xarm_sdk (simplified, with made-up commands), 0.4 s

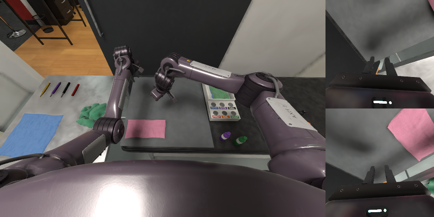R 546 26 167, 27 15 -95, -70 71 -9, 29. L 682 183 186, 24 -5 -97, -76 61 -22, 31. Base. Camera 126 1 724, 52 1 -85, 1 -100 0
right.set_servo_cartesian([545.6, 26.2, 167.4, -174.8, 16.9, -133.7])
right.set_gripper_position(222)
left.set_servo_cartesian([681.9, 183.4, 186.5, -167.1, 6.6, -127.5])
left.set_gripper_position(241)
base.move(0.0, 0.0, 0.0)

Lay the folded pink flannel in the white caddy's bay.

right.set_servo_cartesian([518.4, 11.8, 147.1, -174.6, 12.9, -119.5])
right.set_gripper_position(253)
left.set_servo_cartesian([620.9, 193.1, 168.0, -170.6, 2.6, -113.5])
base.move(0.0, -0.1, 0.0)
